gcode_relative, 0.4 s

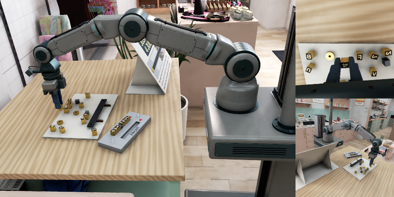R 758 -2 74, 0 1 -100, 7 -100 -1, 17. Base. Camera 253 916 629, 13 -86 -49, -99 -11 -6

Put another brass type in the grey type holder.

G91 G1 X-89.4 Y14.1 Z7.3 A0.0 B-0.4 C17.3 S9.9
